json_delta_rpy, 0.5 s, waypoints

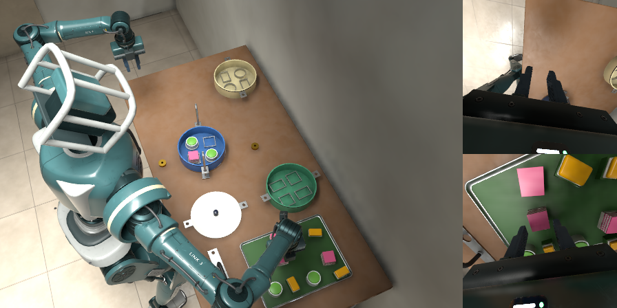R 360 -461 60, 0 0 -100, 92 -38 0, 48. L 364 399 227, 0 0 -100, 94 -34 0, 28. Base. Camera -53 -742 1435, 32 42 -85, 78 -62 -1

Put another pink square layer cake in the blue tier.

{"right": {"position": {"x": 0.0, "y": 0.4, "z": -31.5}, "rotation": {"roll": 0.0, "pitch": 0.0, "yaw": 0.2}}}
